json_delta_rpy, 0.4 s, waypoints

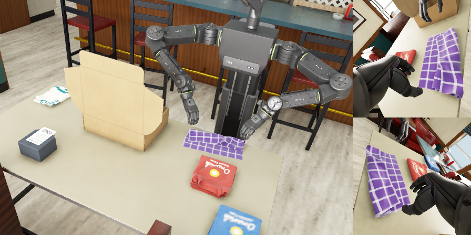R 429 -132 119, -2 3 -100, 62 79 2, 44, tips 12 11 104, 18 68 105, 4 68 105, -10 68 102, -23 70 91. L 404 151 119, -1 -4 -100, -79 62 -2, 44, tips 13 -11 105, 18 -68 106, 3 -68 105, -10 -68 102, -23 -70 92. Base. Camera 1671 240 1031, -77 -28 -58, -40 91 9

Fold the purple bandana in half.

{"right": {"position": {"x": 17.1, "y": 5.6, "z": -25.1}, "rotation": {"roll": 2.0, "pitch": 1.7, "yaw": -31.0}, "thumb": {"thumb_x": -0.1, "thumb_y": 0.2, "thumb_z": 0.0}, "index": {"index_x": -0.1, "index_y": -0.1, "index_z": 0.5}, "middle": {"middle_x": 0.0, "middle_y": 0.2, "middle_z": 0.0}, "ring": {"ring_x": 0.1, "ring_y": 0.4, "ring_z": -0.1}, "little": {"little_x": 0.1, "little_y": 0.0, "little_z": 0.0}}, "left": {"position": {"x": 12.5, "y": -4.0, "z": -25.5}, "rotation": {"roll": -1.8, "pitch": 1.1, "yaw": 28.6}, "thumb": {"thumb_x": -0.1, "thumb_y": -0.1, "thumb_z": 0.0}, "index": {"index_x": -0.4, "index_y": -0.6, "index_z": -0.6}, "middle": {"middle_x": 0.1, "middle_y": 0.4, "middle_z": 0.0}, "little": {"little_x": -0.5, "little_y": 0.8, "little_z": 0.4}}, "base": {"forward": -0.1, "left": 0.0, "turn_left": 0.0}}
